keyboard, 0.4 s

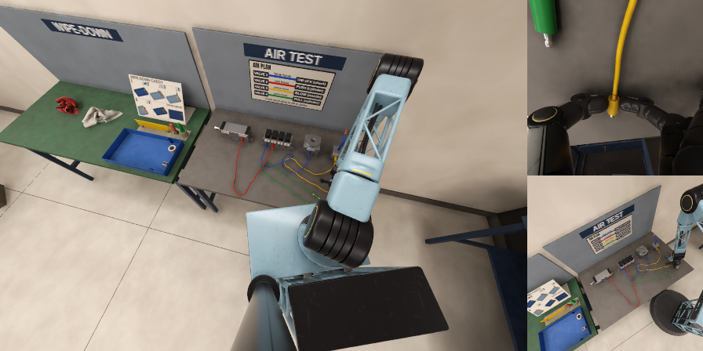R 450 1088 407, 20 98 -8, 48 -3 88, 13, tips 0 -21 158, 30 124 157, 0 15 161, -30 122 159. Camera 1093, 0 89 45, 100 0 0

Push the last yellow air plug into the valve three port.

> r3 q1 x13 thumb 0 11 -7 index 0 -7 6 middle 0 -18 -13 ring 0 -8 7
